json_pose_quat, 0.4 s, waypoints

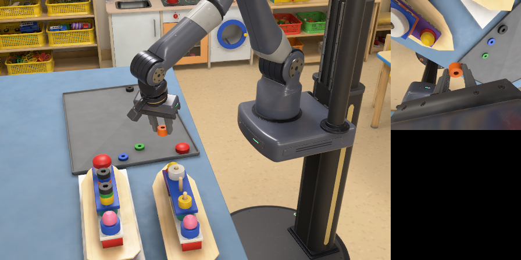R 483 114 184, -21 -28 -94, 79 -62 1, 30. Base. Camera 794 1232 865, -29 -81 -51, -94 34 0
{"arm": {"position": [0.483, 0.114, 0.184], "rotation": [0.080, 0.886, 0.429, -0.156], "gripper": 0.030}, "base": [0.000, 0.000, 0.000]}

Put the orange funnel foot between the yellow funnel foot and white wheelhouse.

{"arm": {"position": [0.495, 0.280, 0.207], "rotation": [0.077, 0.886, 0.429, -0.155], "gripper": 0.020}}
